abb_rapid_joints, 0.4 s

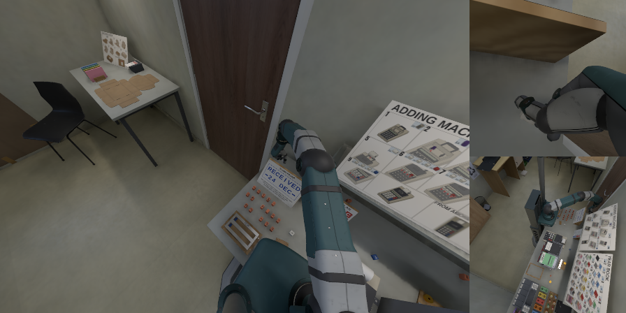R joints -34 70 51 60 -105, 612 333 84, 44 -41 -80, -62 51 -60, 0, tips 54 50 115, 20 48 121, 5 37 105. Torso joints 707. Base. Camera -2 219 850, 46 36 -81, 62 -79 0
MoveAbsJ [-34.3,70.5,50.5,60.5,-104.8], vmax, fine, tool0;
g_MoveTo 0.0;
Set_thumb [53.7,50.0,114.5];
Set_index [20.4,48.1,121.2];
Set_middle [5.4,37.4,104.9];
Set_torso [707.4];
Set_base [0.0,0.0,0.0];

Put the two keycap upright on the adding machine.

MoveAbsJ [-31.4,46.1,83.9,47.6,-85.9], vmax, fine, tool0;
Set_thumb [52.8,50.3,114.7];
Set_index [20.5,47.4,121.5];
Set_middle [5.4,37.7,104.7];
